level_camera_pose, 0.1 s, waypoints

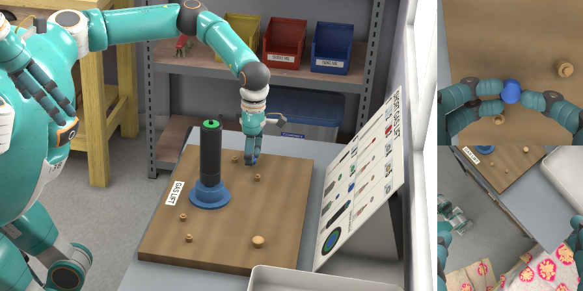R -289 600 1114, 40 90 17, 62 -13 -77, 126, tips 0 -75 146, 12 74 147, -12 74 147. L 105 994 1561, 1 100 -1, -18 -1 -98, 15, tips 0 18 129, 12 -15 131, -12 -14 131. Base. Camera 1040, 1 52 85, 100 -2 0
R428650529540590517562487423126t500500500i500500500m500500500 L526748640501600499482499402015t500500500i500500500m500500500 B500500500

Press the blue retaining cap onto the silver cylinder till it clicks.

L526728640501600499482499402000t500497498i500503499m500502499
